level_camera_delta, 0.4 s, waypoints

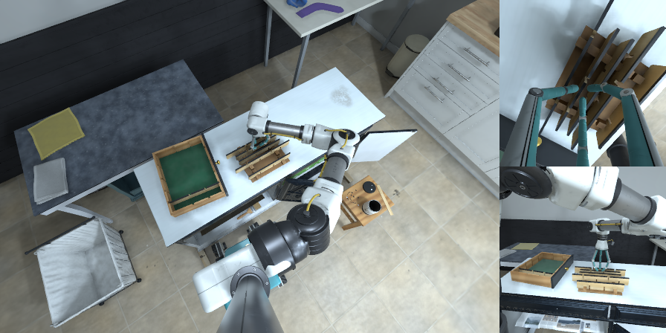R 37 1084 577, 0 100 0, 52 0 -85, 22, tips 0 -17 200, 15 9 199, -16 9 200. Camera 1156, 0 92 38, 100 0 0

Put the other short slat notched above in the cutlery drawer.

R500520500500500500501t500500500i501501500m500500500
